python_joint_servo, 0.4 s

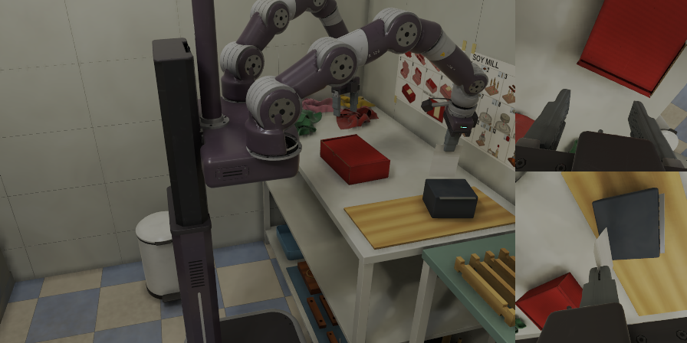R joints -5 60 -1 69 20 48 9, 606 -92 209, 8 27 -96, -28 -92 -28, 0. L joints 26 43 20 80 6 38 -101, 479 367 170, 1 -6 -100, -94 -34 1, 72. Torso joints 830. Base. Camera -165 -1125 768, 18 87 -47, 98 -22 -3
right.servo_j([-0.085, 1.044, -0.025, 1.212, 0.347, 0.832, 0.154])
right.gripper.move(0.000)
left.servo_j([0.448, 0.758, 0.342, 1.400, 0.105, 0.656, -1.758])
left.gripper.move(0.072)
torso.move(0.830)
base.move(0.000, 0.000, 0.000)

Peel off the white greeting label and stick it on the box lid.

right.servo_j([-0.078, 1.050, -0.026, 1.206, 0.349, 0.837, 0.146])
left.servo_j([0.440, 0.756, 0.342, 1.403, 0.102, 0.655, -1.747])
base.move(-0.022, 0.091, 0.004)
